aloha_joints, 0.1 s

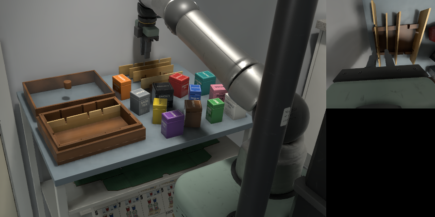R joints -8 68 -40 39 39 76 73, 775 -48 90, 9 0 -100, -100 -1 -9, 23. Torso joints 476. Base. Camera -416 553 620, 75 -44 -50, -48 -88 4
[-0.148, 1.187, -0.697, 0.689, 0.673, 1.323, 1.278, 0.21, 0.476, 0.000, 0.000, 0.000]

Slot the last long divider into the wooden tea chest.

[-0.111, 1.230, -0.692, 0.617, 0.677, 1.331, 1.294, 0.21, 0.476, 0.000, 0.000, 0.000]
